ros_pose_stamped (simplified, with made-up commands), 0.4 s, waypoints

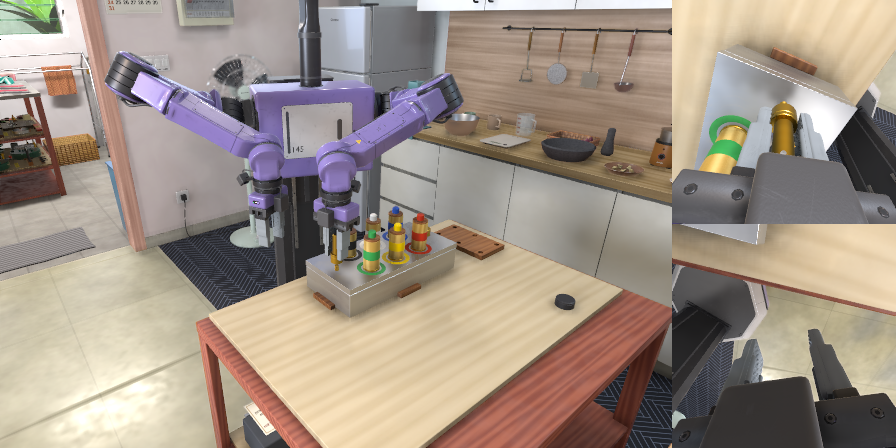R 354 -175 136, 0 0 -100, 73 -69 0, 48. L 476 -43 139, 0 0 -100, -82 -57 0, 26. Base. Camera 1371 -284 634, -88 24 -42, 26 96 -1
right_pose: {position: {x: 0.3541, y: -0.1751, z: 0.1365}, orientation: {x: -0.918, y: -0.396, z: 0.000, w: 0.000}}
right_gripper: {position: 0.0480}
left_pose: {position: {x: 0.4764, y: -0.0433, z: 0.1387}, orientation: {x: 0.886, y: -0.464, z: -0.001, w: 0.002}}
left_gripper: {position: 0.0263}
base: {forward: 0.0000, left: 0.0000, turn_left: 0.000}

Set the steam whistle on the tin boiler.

right_pose: {position: {x: 0.3541, y: -0.1752, z: 0.1365}, orientation: {x: -0.918, y: -0.396, z: 0.000, w: 0.000}}
left_pose: {position: {x: 0.4767, y: -0.0428, z: 0.1322}, orientation: {x: 0.885, y: -0.466, z: 0.001, w: 0.000}}
left_gripper: {position: 0.0163}
